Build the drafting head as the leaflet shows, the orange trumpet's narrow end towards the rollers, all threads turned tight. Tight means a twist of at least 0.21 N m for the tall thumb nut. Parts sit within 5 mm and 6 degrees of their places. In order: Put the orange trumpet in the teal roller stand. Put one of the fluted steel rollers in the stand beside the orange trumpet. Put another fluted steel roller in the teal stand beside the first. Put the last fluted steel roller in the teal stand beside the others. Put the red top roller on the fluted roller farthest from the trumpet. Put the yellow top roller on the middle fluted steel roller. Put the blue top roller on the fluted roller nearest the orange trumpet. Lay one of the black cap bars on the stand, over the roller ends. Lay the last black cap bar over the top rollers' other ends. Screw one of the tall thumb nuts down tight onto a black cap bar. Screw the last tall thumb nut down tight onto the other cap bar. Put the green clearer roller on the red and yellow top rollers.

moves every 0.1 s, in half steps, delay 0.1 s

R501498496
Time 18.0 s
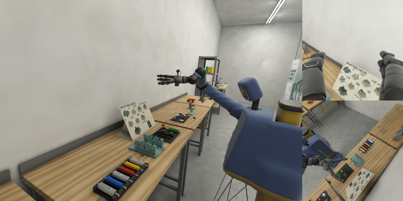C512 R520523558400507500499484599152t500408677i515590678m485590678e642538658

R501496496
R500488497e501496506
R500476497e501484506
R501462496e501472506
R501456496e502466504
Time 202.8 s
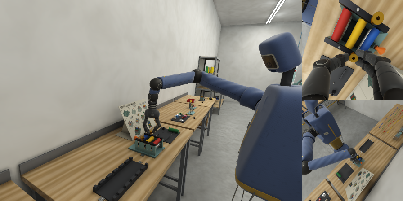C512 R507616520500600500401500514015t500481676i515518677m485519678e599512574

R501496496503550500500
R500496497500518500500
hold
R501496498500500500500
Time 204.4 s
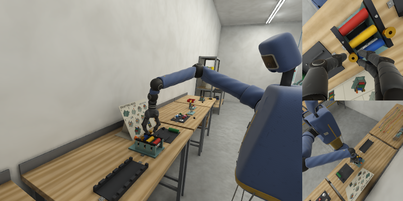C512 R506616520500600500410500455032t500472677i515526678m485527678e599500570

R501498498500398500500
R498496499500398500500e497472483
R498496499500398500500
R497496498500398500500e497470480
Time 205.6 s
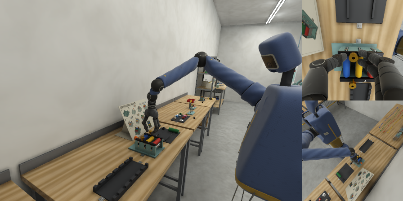C512 R506616520500600499590500457032t500472677i515526678m485527678e598479556

R499498494500392500500e491468464
R501498496500394500500
R501496496500394500500
R502496497500392500500e492468460
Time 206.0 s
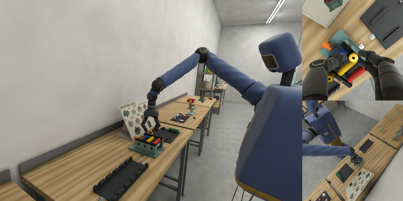C512 R506616520500600500595500532032t500472677i515526678m485527678e597471549

R501496496500392500500
R501496496500394500500
R502498497500392500500e490472456
R502498497499390502500
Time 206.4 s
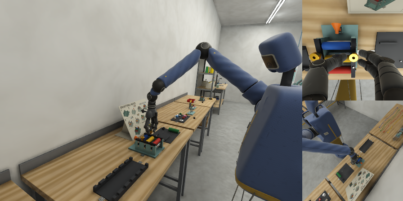C512 R506616520501600500546500589032t500472677i515526678m485527678e596464540

R502496497499390502500
R502496497500394500500
R502496497500402500500
R501498498500434500500e492496484
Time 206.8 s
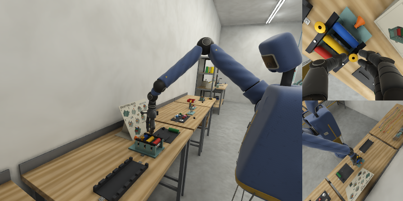C512 R506616519500600500470500595032t500472677i515526678m485527678e595457530

R501498498500472500500
hold
hold
Rt500503500i500498500m500498500e499512512
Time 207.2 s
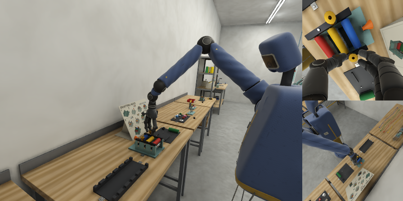C512 R506616520500600500451500587032t500472677i515526678m485527678e594456528

R501496496500504500500t500511500i500490500m500490500e501516523
R501498496500506500500t500512500i500489500m500489500e502518528
R501498496502512501500t500507500i500489500m500489500e500522532
R501498496502528501500t500502499i500499500m500500499e505536552
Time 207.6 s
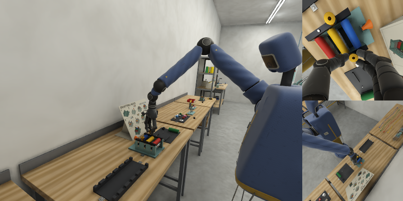C512 R506616519500600500454500589018t500480677i515520679m485520678e595458531

R501500496500550500500t500510495i500494497m500493497e508560579
R498502496498576499500t500519491i500486494m500486494e509590605
R500500497500594500500t500525488i500481491m500480492e505586589
R498498499501604498500i500481492
